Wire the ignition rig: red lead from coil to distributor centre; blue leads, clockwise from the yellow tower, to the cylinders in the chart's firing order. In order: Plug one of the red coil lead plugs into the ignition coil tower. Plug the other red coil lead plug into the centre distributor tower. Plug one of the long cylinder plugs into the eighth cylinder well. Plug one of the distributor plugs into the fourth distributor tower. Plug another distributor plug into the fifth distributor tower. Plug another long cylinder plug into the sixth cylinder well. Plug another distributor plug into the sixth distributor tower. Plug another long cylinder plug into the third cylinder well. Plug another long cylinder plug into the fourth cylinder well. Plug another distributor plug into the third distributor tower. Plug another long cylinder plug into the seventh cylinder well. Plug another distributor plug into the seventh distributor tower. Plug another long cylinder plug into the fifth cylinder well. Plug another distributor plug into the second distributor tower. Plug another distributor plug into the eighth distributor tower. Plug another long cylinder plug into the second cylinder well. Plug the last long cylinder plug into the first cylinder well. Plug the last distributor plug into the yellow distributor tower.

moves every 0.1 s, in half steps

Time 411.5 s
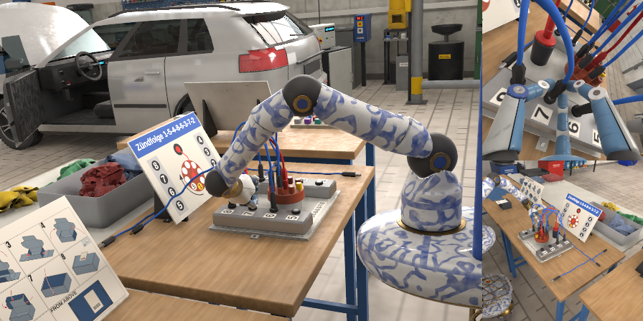C517 R492640622533545583593500463018t500478647i511507647m487508647e526556547

Rt500528484i471482474m530482476
Ri477483480m522483482
Ri480483482m522484482
Ri480482482
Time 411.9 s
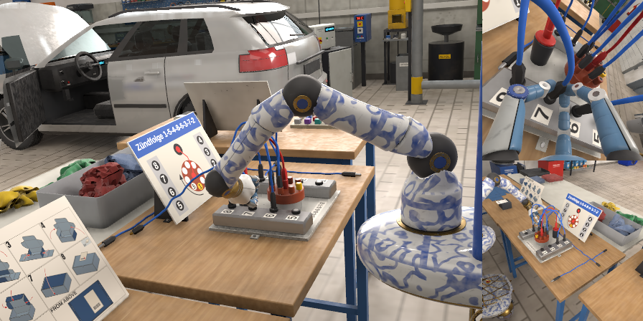C517 R492640622533545583593499463009t500480646i505506643m494507643e526556547

hold
R500498500500500502500
R502498502498498508500
R506498502495498512500t500527485i480481482m521484481
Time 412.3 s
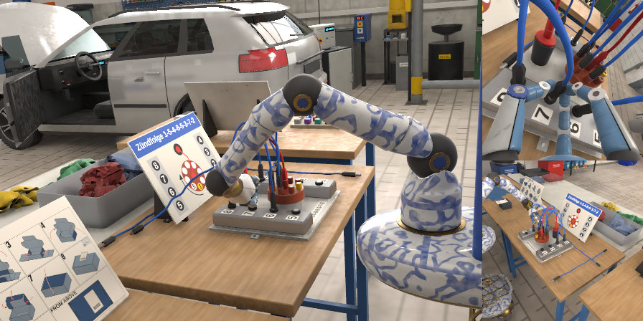C517 R492640622531547583593502464009t500480646i506506644m495507643e527555547

R506502502495500510500
R502506500
R500510500t500526486i481480482
R500514500
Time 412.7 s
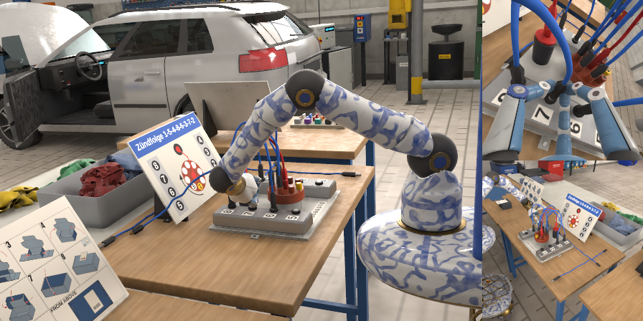C517 R493641623529549582593505464008t500480646i506506644m496507642e528553548

R500514500
R500512500
R500514500
R500518500
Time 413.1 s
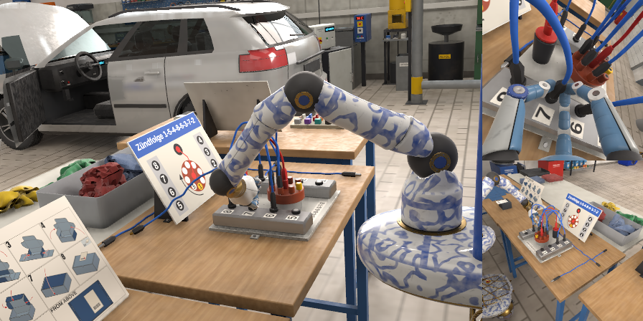C517 R493642623529549582593505464008t500480646i507505644m497506642e527554548

R500520500t499527484i481480482m519485482
R500522500
R502522502t500526486i474484478
R502520502
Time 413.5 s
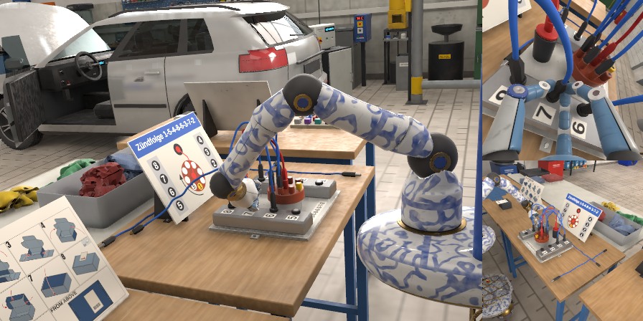C517 R493644622529549582593506464008t500480646i507505644m497506642e526556548

hold
R500518502
hold
hold
R500502502498500498500
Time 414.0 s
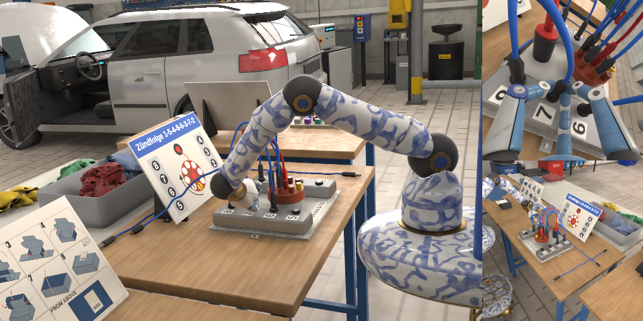C517 R493644622529549582593506464008t500480646i507505644m497507642e526556548

hold
hold
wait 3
R500502500t500515493i485490489m511491491
R502502500498500498500t500501499i498499499m501499499
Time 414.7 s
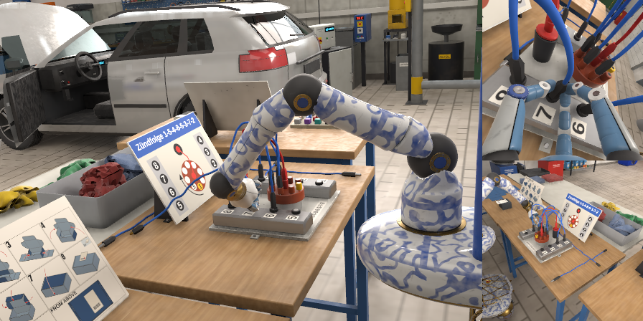C517 R493644622529549582593505464009t500480646i507506644m496507642e527556548

R502500500t500499500i501500500m499500500
R500498500t500499500i501500500m499501500
R498494496t500499500i502501500m499501500
R495488486t500498500i502501500m499501500
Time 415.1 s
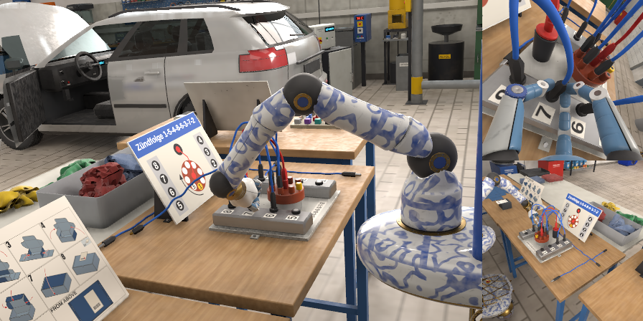C517 R493644622530549582593504464013t500477646i508507645m494508643e527555548

R490478467500498498500t500492500i512506501m488505502
R485472449502494496500t500490500i518508501m485506503
R482474431506482492500t500493500i514506501m484505503
R472478424508466492500t500499500i508503501
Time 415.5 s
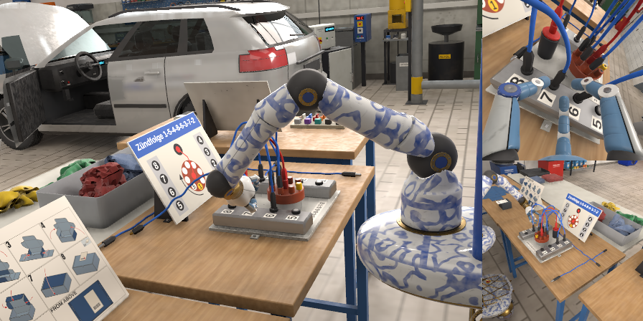C517 R490638612525547585595502470038t500468646i523514646m482513645e529552542

R448470457506454504500t500503500m494501501
R426458496501444520500
R417448514492442528500
R417446514484442533500
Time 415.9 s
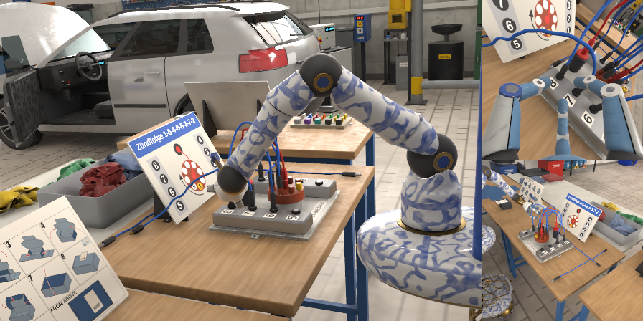C517 R474630607486546588599513508041t500471646i525514646m476514646e537542537

R429450514474446539500
R449460513462454538500m499500500
R475472513454466534500
R497484514446478527500
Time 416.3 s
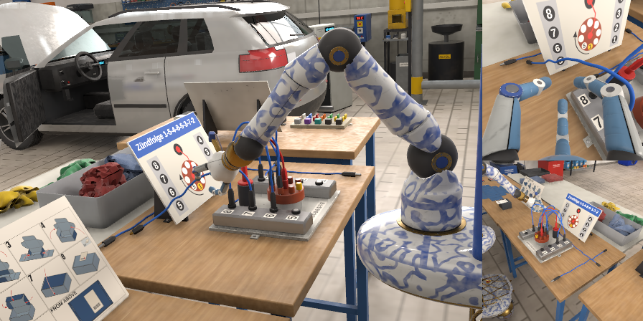C517 R461622609447556564584544532041t500471646i525514646m475514646e549531545

R517492517441486519500
R529494514439490513500
R522490501442484501500
R507486486447474489500e529496550
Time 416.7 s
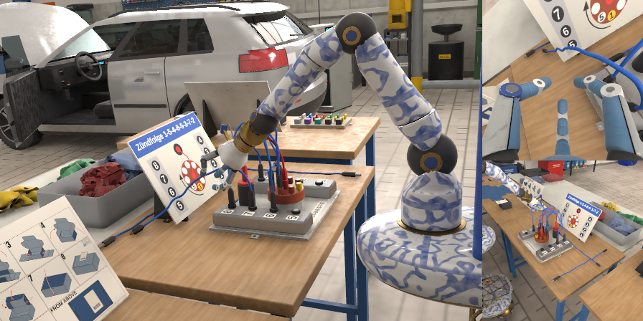C517 R465621610437569536577561518042t500471646i525514646m475514646e561525561

R499486480459466478500e498508528
R505488488472462466500
R514488501484462457500
R521486515495464450500
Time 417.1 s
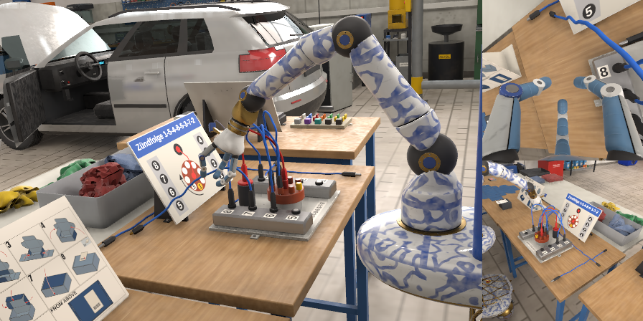C517 R467619605453588499585546526042t500471646i525514646m475514646e557528565

R528480532503470448500
R530478542511476451500
R524482535512486463500
R517486525509492474500
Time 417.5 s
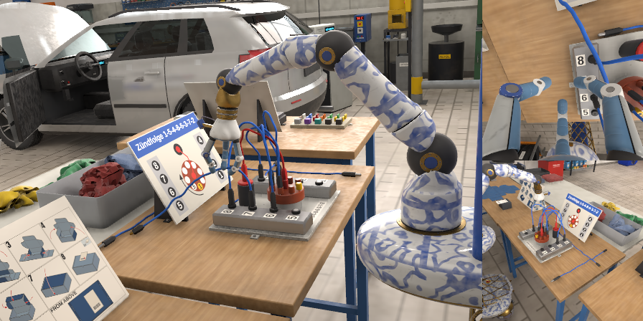C517 R474615612485599499589514543042t500471646i525514646m475514646e548535567

R509492515
hold
R500500502500500498500
R500500500
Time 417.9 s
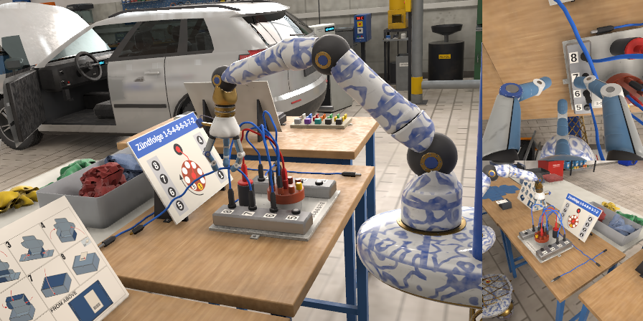C517 R475614614491600500589508544042t500471646i525514646m475514646e546537567

hold
hold
B505503500
B514508500
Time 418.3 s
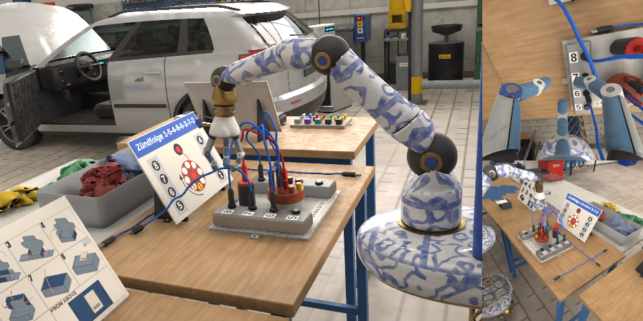C517 R475614614491600500589508544042t500471646i525514646m475514646e545537567

B523512500
B529516500
B533518500
B534519500
